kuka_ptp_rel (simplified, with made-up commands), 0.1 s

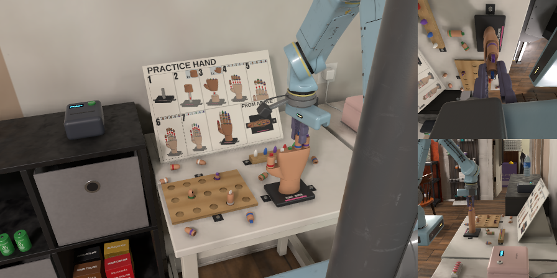R joints -1 13 -8 126 -11 47 56, 427 -41 177, 0 -1 -100, -97 -23 0, 14. Torso joints 472. Base. Camera -216 359 608, 83 -23 -51, -28 -96 -3

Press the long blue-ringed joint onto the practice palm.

GRIP(24.5)
